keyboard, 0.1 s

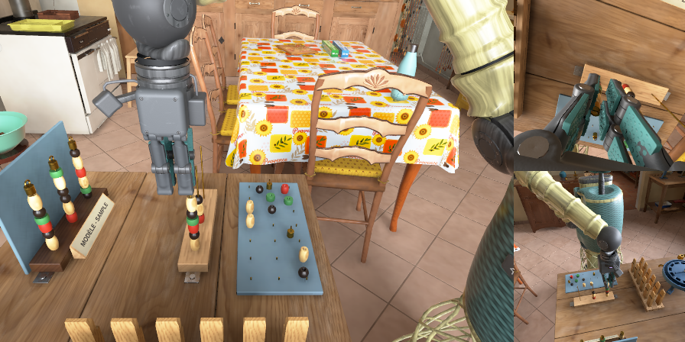R -109 272 395, 0 100 0, -3 0 100, 12. Camera 427, 2 54 84, 100 -4 0

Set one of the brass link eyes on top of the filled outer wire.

> f1 x11
